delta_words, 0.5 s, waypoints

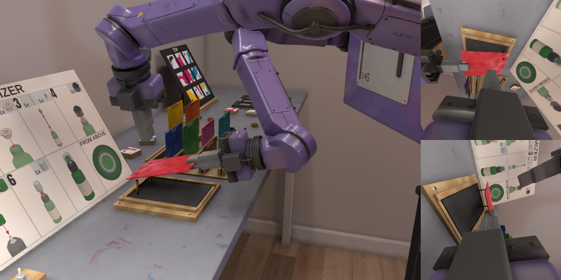R -36 318 801, -92 25 30, -23 -97 8, 1. L -130 245 777, 10 96 28, -95 0 32, 0. Base. Camera 1273, 0 32 95, 100 1 0

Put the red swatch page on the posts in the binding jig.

R down 11 away 1 close 1 L right 0 tipaway 0 B500500500
